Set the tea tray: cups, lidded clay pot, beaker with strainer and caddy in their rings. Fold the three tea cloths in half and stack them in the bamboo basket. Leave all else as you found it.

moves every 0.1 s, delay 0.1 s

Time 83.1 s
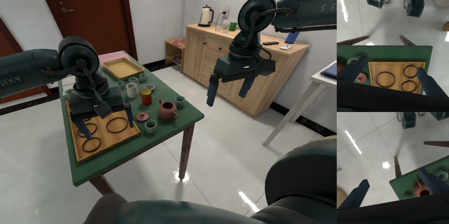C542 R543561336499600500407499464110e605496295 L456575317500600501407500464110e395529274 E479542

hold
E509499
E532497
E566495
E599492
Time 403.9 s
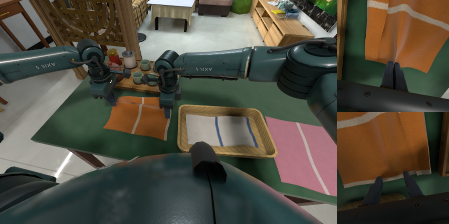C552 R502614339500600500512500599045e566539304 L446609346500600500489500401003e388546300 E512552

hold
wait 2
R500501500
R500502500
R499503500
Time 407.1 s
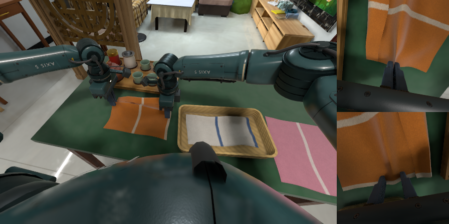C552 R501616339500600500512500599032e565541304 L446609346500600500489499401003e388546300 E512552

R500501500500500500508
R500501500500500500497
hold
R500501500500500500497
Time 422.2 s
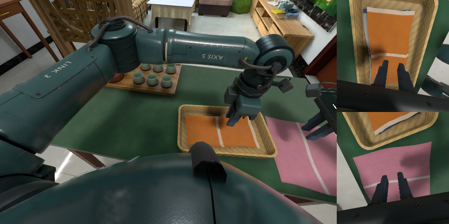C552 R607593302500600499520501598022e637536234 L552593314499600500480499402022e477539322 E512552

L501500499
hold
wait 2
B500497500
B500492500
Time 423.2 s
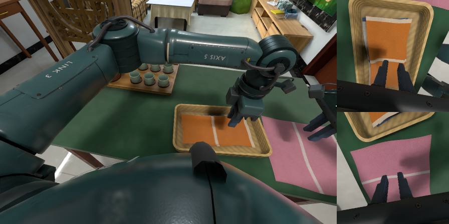C552 R606588297500600500519500598022e637530229 L552588309500600500480500402022e477533317 E512552

L500500500 B500467501
B500465501
B500464501
L500500500 B499463501
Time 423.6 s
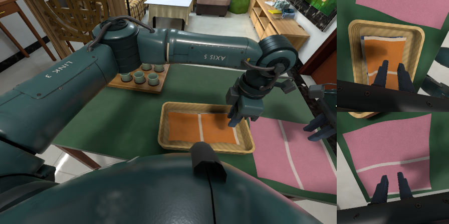C552 R609590299500600500519500598022e641533230 L555590311500600500480500402022e482535319 E512552

B499464501
B500466501
B500469501
B500473501
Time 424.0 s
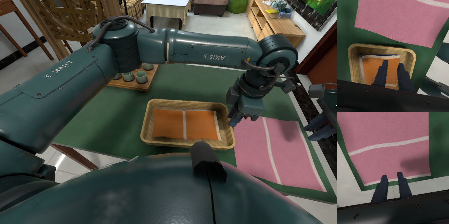C551 R606587301500600500520500598022e636529233 L551587314500600500480500402022e477532322 E512552

B499478501
B500483501
B500488500
B500494500
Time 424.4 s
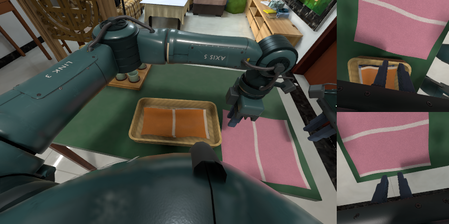C552 R604592300500600500520500598022e634534231 L549592312499600500480500402022e475537320 E512552

hold
hold
hold
hold
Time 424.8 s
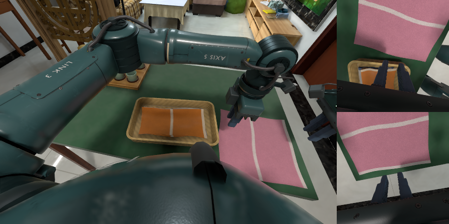C552 R605591300500600500519500598022e635534231 L550591311500600500480500402022e476537319 E512552

R500503500500500500524 L500503500500500500524
R500506500 L500506500
R500512500500501500500 L500512500500501500500
R501516500500502500500 L500517500500502500500
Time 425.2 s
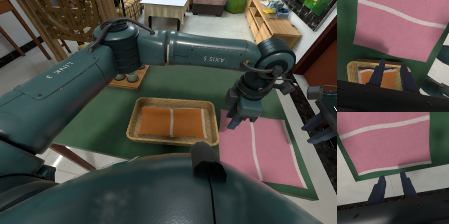C552 R605594300500600500520500598041e635535231 L550594311499600500480500402042e476538319 E512552

R501521499500502500500 L501521500500502500500
R501524499500502500500 L501524500500502500500
R501525499500503500500 L500525500500502499500
R501524500500503500500 L500525501500502499500
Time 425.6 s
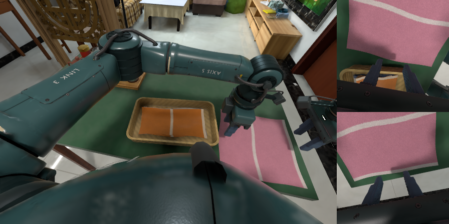C552 R605602300500600500522500597046e635536232 L550602311499600500477500403046e476542319 E512552

R500523500 L500523501500502500500
R500521500500501500500 L500521500500502500500
R500515500501501500500 L500515500
R500509500 L500510501
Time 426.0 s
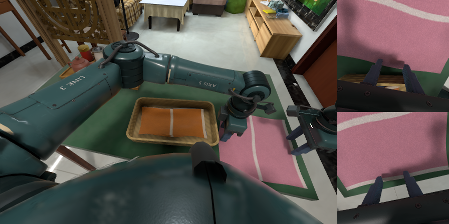C552 R605612300500600499525501597046e635538233 L550612311500600499474500403046e476547318 E512552

R500506500 L500506500
R501505500 L500505500
R500503500 L500503500
hold
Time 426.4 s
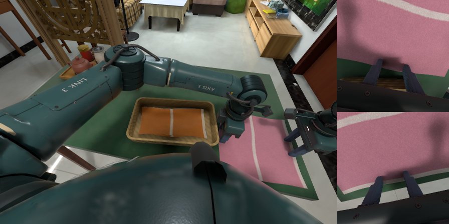C552 R605614300500600500526500597046e635539234 L550614312500600500474500403046e476548318 E512552

L500502500
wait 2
R500502500499500500497 L500502500500500500497
hold
R500502499500500500497 L500502500500500500497
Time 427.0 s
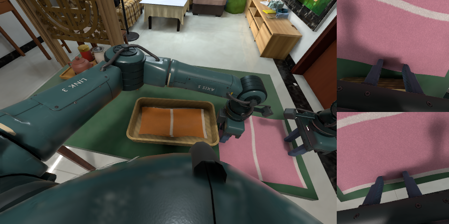C552 R605614300500600500526500597043e635539234 L550614312500600500474500403043e476548318 E512552

hold
R500502499499500500497 L500502500500500501497
hold
R500502499500500501497 L500502500500500500497
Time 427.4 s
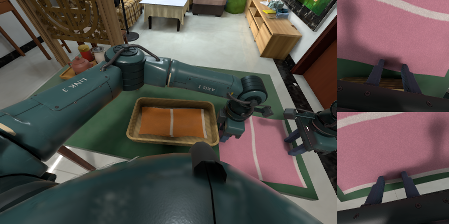C552 R605614300501600500526500597038e635539234 L550614312500600500474500403038e477548318 E512552

hold
R500502499499500500497 L500502500500500500497
hold
R500502500499500500497 L500502501500500500497
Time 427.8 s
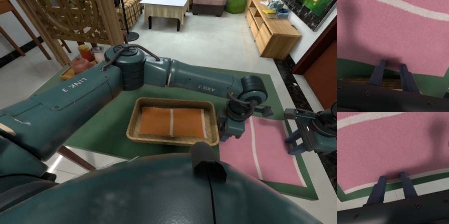C552 R605614300500600500526500597033e635539234 L550614312500600500474500403033e477548318 E512552

hold
hold
R500502499
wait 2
R500501499500500500540 L500501500500500500540
R500501499500500500540 L500501500500500500540
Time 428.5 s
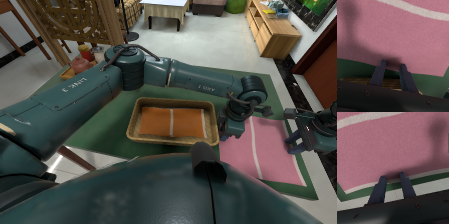C552 R605614300500600500526500597030e635539234 L550614312500600500474500403031e476548318 E512552

R500499500500500500540 L500499500500499500540
R500498500500499500540 L500498501500499500540
R500497500500499500535 L501497501500499500537
R500496500 L501496500
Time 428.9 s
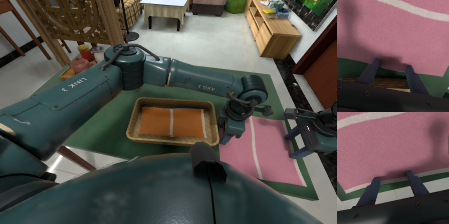C552 R605614300500600500525500597064e635539233 L550614312500600500475500403063e476548318 E512552

hold
R500498500 L500499500
hold
R500500501500499500500
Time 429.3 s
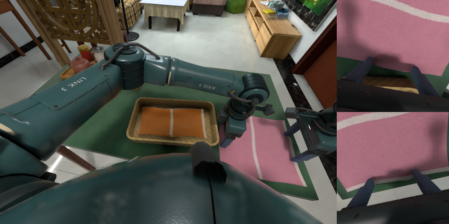C552 R605612300500600500525500597086e635539233 L550613312500600500475500403086e476548318 E512552

hold
R500500500 L500500500
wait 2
R500501500
L500501500
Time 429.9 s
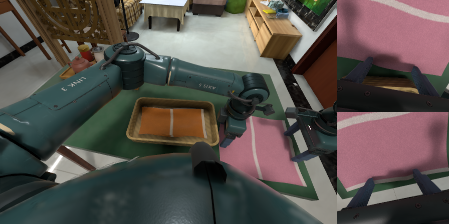C552 R605612300500600500524500597086e635539233 L550613312500600500475500403086e476547318 E512552

R501503500 L500502500
R501503501 L500503500
R500504501 L500504500
R500503500 L500504500
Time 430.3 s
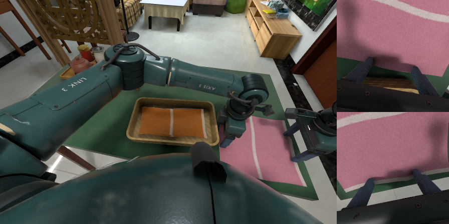C552 R605614300500600500524500597086e635539234 L550614312500600500475500403086e476548318 E512552

R500503500
L500501500
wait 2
R500502500499500500497 L500501500500499500497
R500502500499500500509 L500501500500499500496
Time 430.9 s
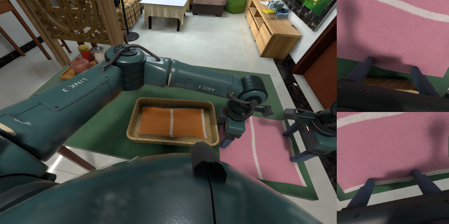C552 R605614300500600500524499597086e635539234 L551614312500600500475500403086e477548318 E512552

R500502500500500501497
L500501500500500500497
R500502499499500500497
L500502501500500500497
